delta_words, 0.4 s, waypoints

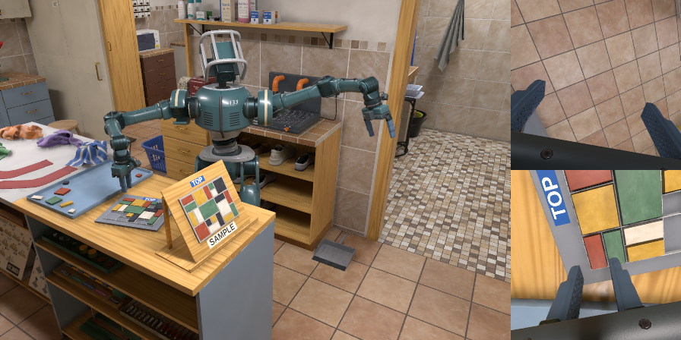R -562 813 1499, 0 100 0, -25 0 -97, 31. L 520 573 1515, 34 93 -14, 43 -28 -86, 110. Base. Camera 1756, 0 44 90, 100 0 0

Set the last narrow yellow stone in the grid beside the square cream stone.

R right 0 tipaway 0 L right 0 B492491517
